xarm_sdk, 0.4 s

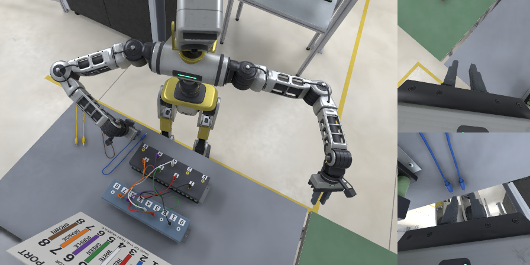R 240 -215 60, -46 20 -86, -40 -92 0, 26. L 449 592 227, 49 12 -87, 24 -97 0, 26. Base. Camera 717 92 1102, -46 0 -89, -19 98 9
right.set_servo_cartesian([240.4, -215.1, 59.9, 180.0, 30.2, -23.3])
right.set_gripper_position(199)
left.set_servo_cartesian([448.7, 592.3, 226.8, -179.9, -30.0, 13.8])
left.set_gripper_position(197)
base.move(0.0, 0.0, 0.0)

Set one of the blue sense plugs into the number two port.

right.set_servo_cartesian([239.6, -215.3, 42.4, 180.1, 30.0, -23.5])
left.set_servo_cartesian([448.7, 592.4, 226.8, -179.9, -30.0, 13.8])
base.move(0.0, -0.1, 0.0)
